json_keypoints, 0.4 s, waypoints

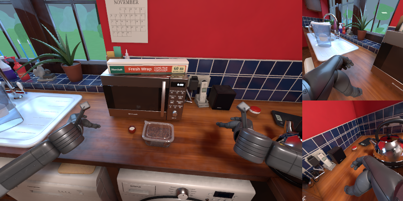R 487 -331 1098, 79 21 -57, 26 -97 0, 60, tips 15 9 125, 23 84 126, 6 84 126, -10 40 66, -21 39 60. L 516 283 1074, 65 -26 -71, -48 -87 -12, 76, tips 15 -1 125, 22 -92 126, 4 -92 126, -12 -93 122, -28 -94 107. Base. Head 0 34. Camera 80 -1 1495, 82 0 -57, 0 -100 0
{"right": {"points": [392.0, -356.4, 1167.0, 476.8, -292.7, 1098.1, 497.2, -369.8, 1098.0], "thumb": [14.9, 9.2, 124.5], "index": [23.4, 84.2, 125.6], "middle": [6.1, 83.9, 125.5], "ring": [-10.0, 40.5, 65.7], "little": [-21.4, 39.1, 59.6]}, "left": {"points": [437.4, 314.0, 1159.0, 492.8, 241.4, 1067.5, 538.7, 325.1, 1079.5], "thumb": [15.0, -0.7, 124.6], "index": [21.5, -92.0, 125.6], "middle": [3.8, -91.9, 125.7], "ring": [-12.2, -92.6, 122.0], "little": [-27.7, -94.4, 107.3]}, "base": [0.0, 0.0, 0.000], "head": [0.000, 0.601]}

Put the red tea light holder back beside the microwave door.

{"right": {"points": [392.8, -356.9, 1167.3, 477.1, -292.7, 1098.0, 498.0, -370.4, 1098.2], "thumb": [14.9, 9.3, 124.5], "index": [23.4, 84.4, 125.6], "ring": [-9.9, 40.8, 65.3], "little": [-20.7, 39.3, 59.1]}, "left": {"points": [401.9, 353.5, 1167.6, 480.4, 280.8, 1095.2, 508.4, 372.3, 1097.0], "thumb": [15.1, -0.8, 124.6], "index": [21.5, -92.2, 125.6], "middle": [3.9, -91.7, 125.7], "ring": [-12.1, -92.8, 122.0], "little": [-27.6, -94.5, 107.7]}, "base": [0.1, 0.1, 0.000], "head": [0.000, 0.604]}
